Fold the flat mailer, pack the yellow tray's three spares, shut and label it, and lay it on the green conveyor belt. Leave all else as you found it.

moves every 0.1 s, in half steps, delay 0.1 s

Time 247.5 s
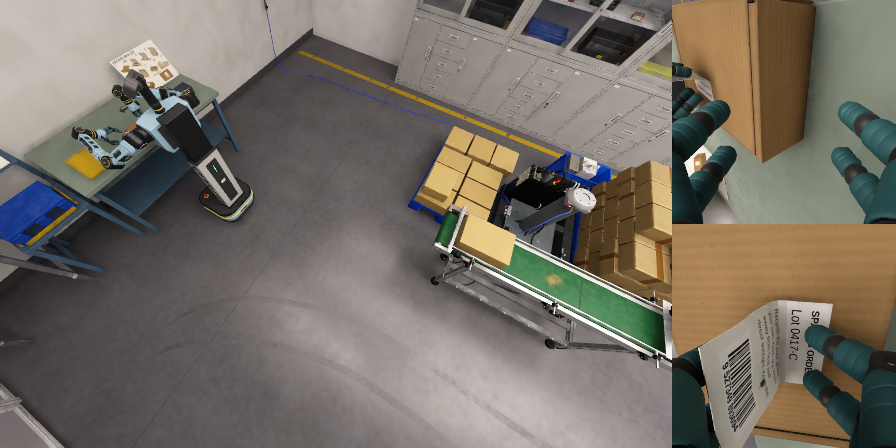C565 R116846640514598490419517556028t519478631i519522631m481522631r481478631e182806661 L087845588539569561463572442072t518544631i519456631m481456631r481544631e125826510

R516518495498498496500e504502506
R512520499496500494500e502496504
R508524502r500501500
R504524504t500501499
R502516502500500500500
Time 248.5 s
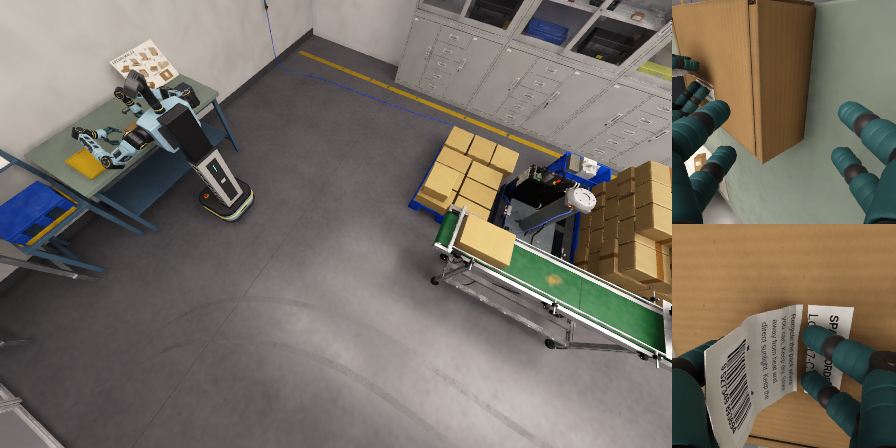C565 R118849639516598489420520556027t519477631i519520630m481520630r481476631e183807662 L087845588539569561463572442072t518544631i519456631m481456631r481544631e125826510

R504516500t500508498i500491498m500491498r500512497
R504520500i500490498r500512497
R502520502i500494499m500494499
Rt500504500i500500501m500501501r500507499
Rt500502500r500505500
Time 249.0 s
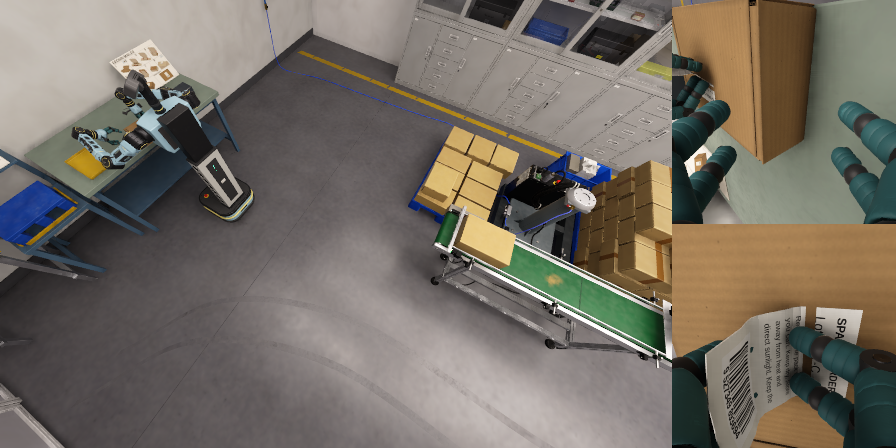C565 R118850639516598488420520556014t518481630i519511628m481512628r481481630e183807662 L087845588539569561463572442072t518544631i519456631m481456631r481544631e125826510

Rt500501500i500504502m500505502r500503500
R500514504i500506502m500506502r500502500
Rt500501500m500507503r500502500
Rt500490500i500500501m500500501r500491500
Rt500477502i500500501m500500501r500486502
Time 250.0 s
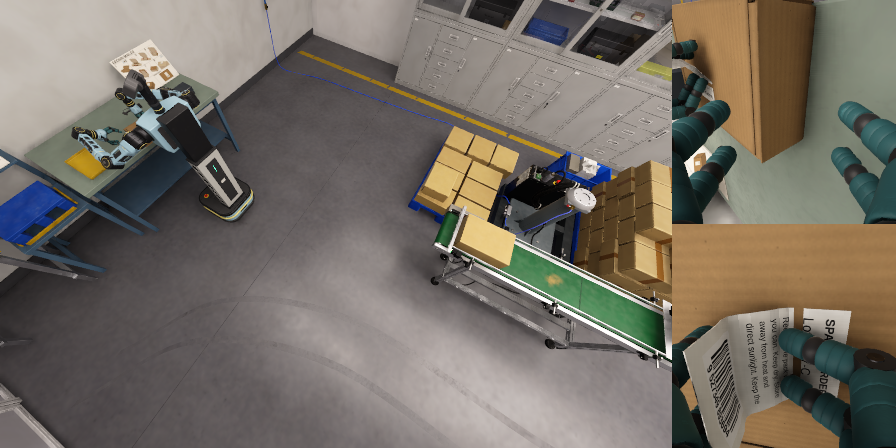C565 R117851639516598488420520556044t518445631i519505625m481505625r481466632e183808662 L087845588539569561463572442072t518544631i519456631m481456631r481544631e125826510

Rt500493500i500507503r500485499
Rt500495500m500506503r500488499
hold
hold
hold
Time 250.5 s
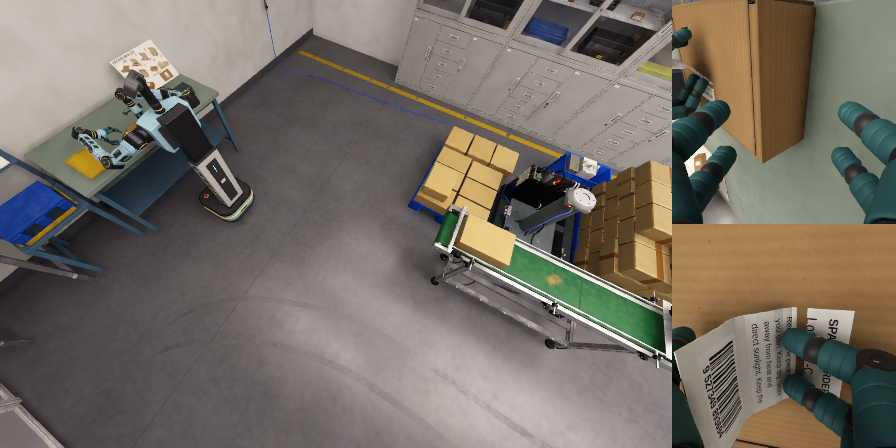C565 R118851639516598488420520556058t518433630i519506626m481507625r481446632e183808662 L087845588539569561463572442072t518544631i519456631m481456631r481544631e125826510

hold
Rt500490495r500495500
Rt500482490r500488497
Rr500486495
Rr500486495
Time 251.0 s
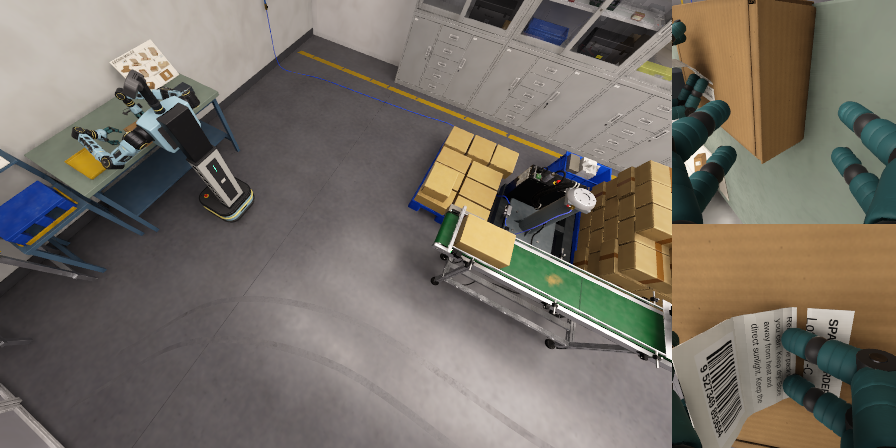C565 R118851639517598488420520556070t518420624i519506626m481507625r481438631e183807662 L087845588539569561463572442072t518544631i519456631m481456631r481544631e125826510

Rr500490496
Rr500493497
Rr500494498
Rr500495498
hold
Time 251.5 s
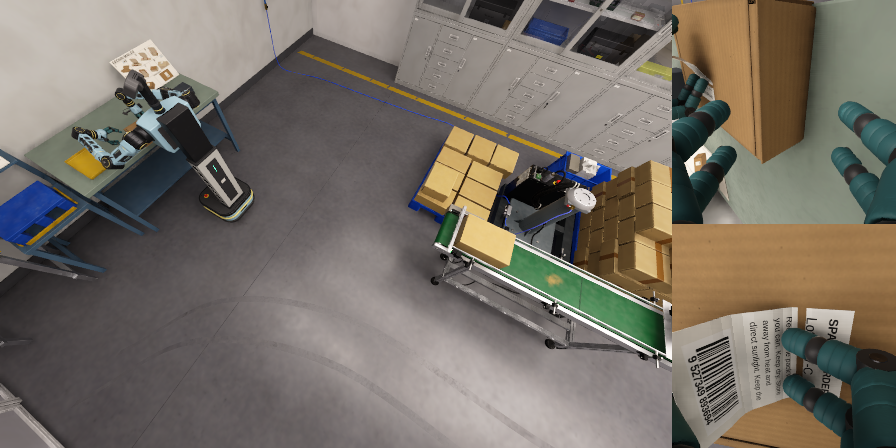C565 R118851639517598488420520556076t518415620i519506626m481507625r481426626e183807662 L087845588539569561463572442072t518544631i519456631m481456631r481544631e125826510

hold
R510500497
R520494493e509498516
R527494487e513496523
R533496482i500502501r500496498e513494525
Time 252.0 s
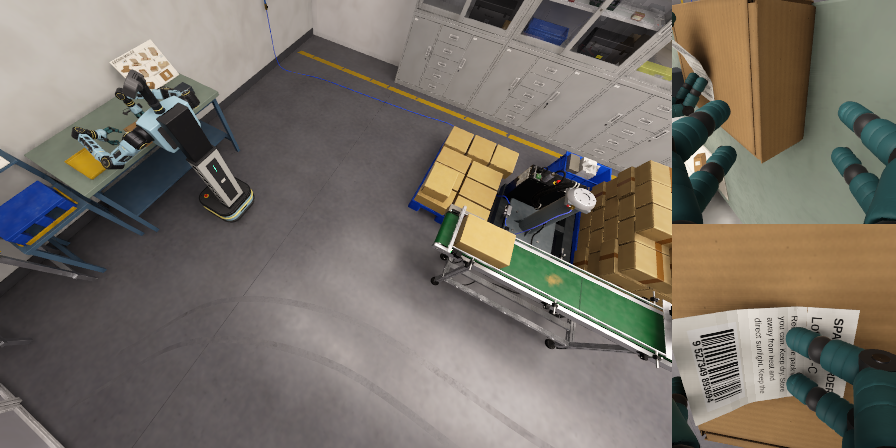C565 R119851638516598488420520556080t518415620i519510627m481510627r481423625e184808663 L087845588539569561463572442072t518544631i519456631m481456631r481544631e125826510

R529506485i500499500m500500501e511496519
R521514489m500499500r500496498e507498512
R512516495i500501501m500501501r500496498
R508514498m500503501r500496498
Ri500504502m500505502r500496498
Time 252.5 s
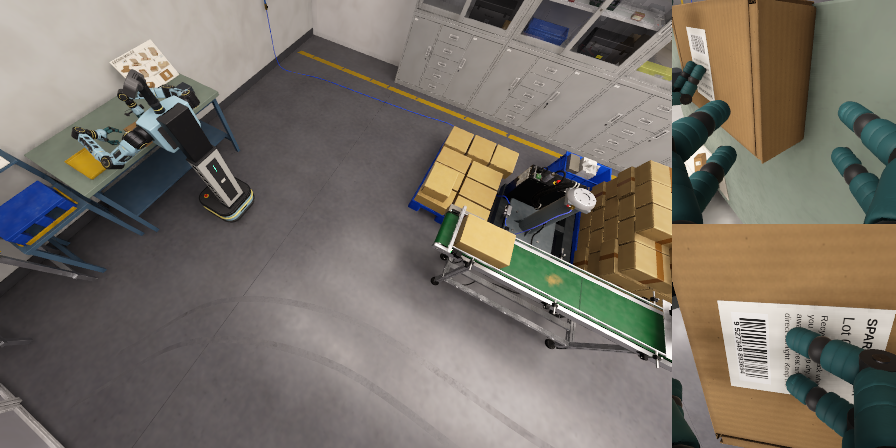C565 R123851636516598489420520556079t518415620i519509627m481509627r481417622e186806667 L087845588539569561463572442072t518544631i519456631m481456631r481544631e125826510

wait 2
R506500500500500500500
R508490498502500502500
R516488491
R523492487e509494514
R523504489e505494512
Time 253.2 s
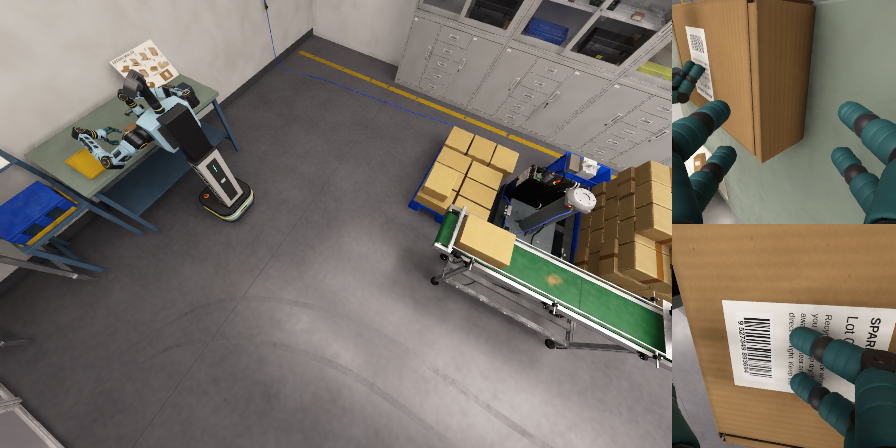C565 R124850635515598489419519556082t518415620i519512628m481513628r481414620e187806668 L087845588539569561463572442072t518544631i519456631m481456631r481544631e125826510

R516514493e504496508
R508516498e500498502
R504510500
R508500498
R516490493i500502501
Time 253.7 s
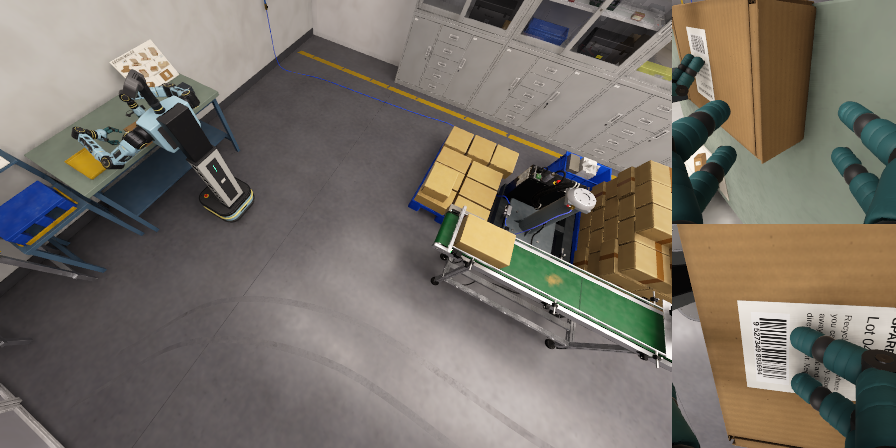C565 R126850634515598490419518556081t518415620i519512628m481513627r481414620e188805670 L087845588539569561463572442072t518544631i519456631m481456631r481544631e125826510

R529488483
R541492474
R535506478
R523518487
R510518496
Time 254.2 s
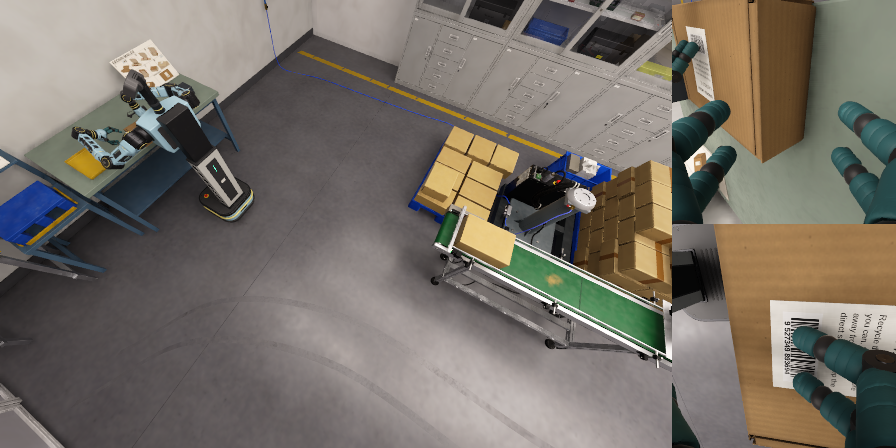C565 R131849630515598490419518556083t518415620i519513629m481514629r481414620e190806672 L087845588539569561463572442072t518544631i519456631m481456631r481544631e125826510

hold
R504500500
R504486502m500502501
R506470510502500504500e503474512
R507458520504500508500i500500501m500501501e509460522
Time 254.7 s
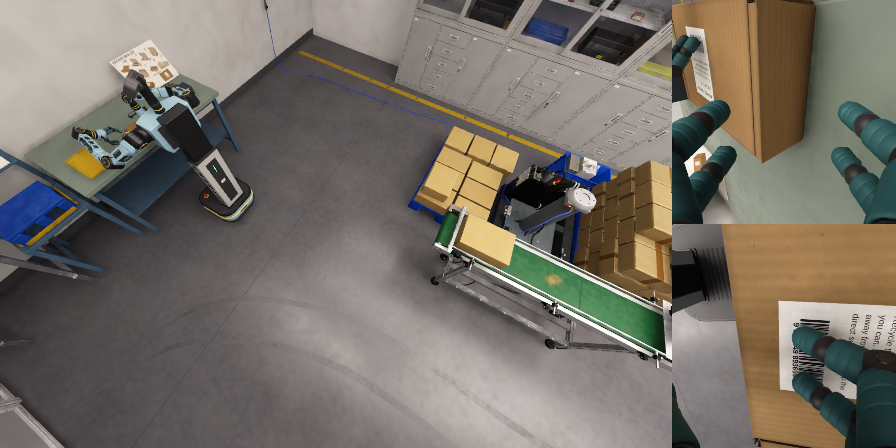C565 R132850630515598489419518556083t518415620i519513628m481514628r481414620e190807673 L087845588539569561463572442072t518544631i519456631m481456631r481544631e125826510

R509466520504500508500e507462520
hold
hold
hold
hold
